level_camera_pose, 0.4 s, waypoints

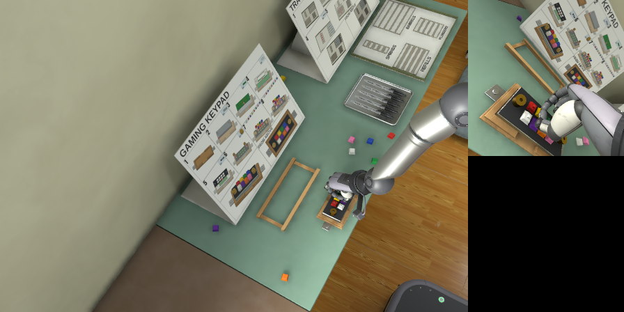R 159 1277 634, 0 100 0, -79 0 61, 0, tips 15 31 90, 16 44 92, 6 38 53, -8 35 47. Base. Camera 1312, -9 85 52, 99 10 0
R540819409500600500421500561000t500500500i500500500m500500500r500500500 B500500500

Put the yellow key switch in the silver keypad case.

R540821408t501506497i501494496r500499501
